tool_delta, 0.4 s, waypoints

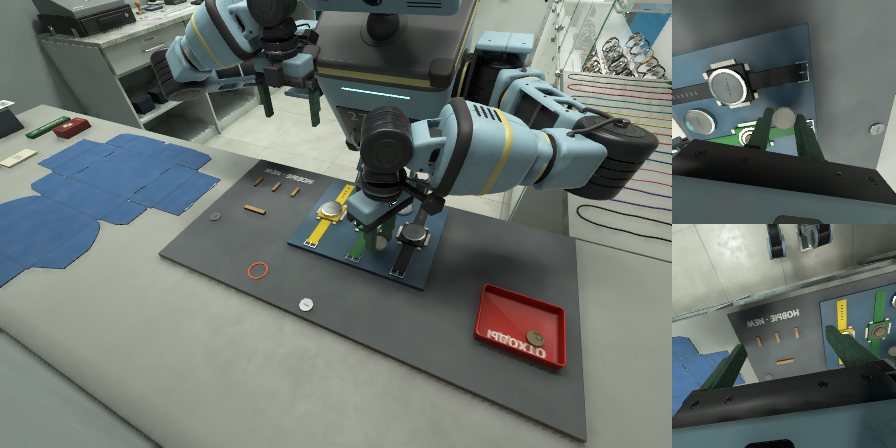R -115 313 647, 0 100 0, 89 0 -45, 110. L 56 434 381, 0 100 1, -77 0 -64, 31. Base. Camera 493, -4 71 70, 100 5 0

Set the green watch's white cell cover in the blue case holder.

R500500500 L510507521500501500497 B500500500
